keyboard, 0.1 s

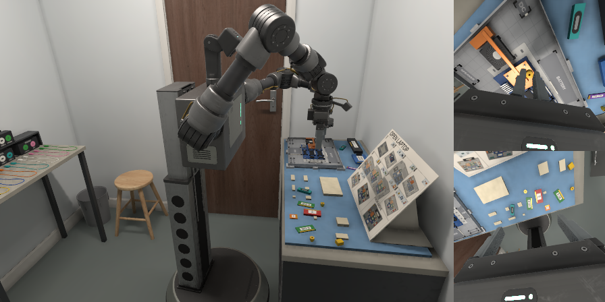R 321 401 987, 0 100 0, -27 0 -96, 110. L 523 618 1559, 0 100 0, 55 0 -84, 15. Base. Camera 1509, -2 40 92, 100 4 0

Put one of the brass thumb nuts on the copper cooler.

L> a1 f3 w2 q1 x4
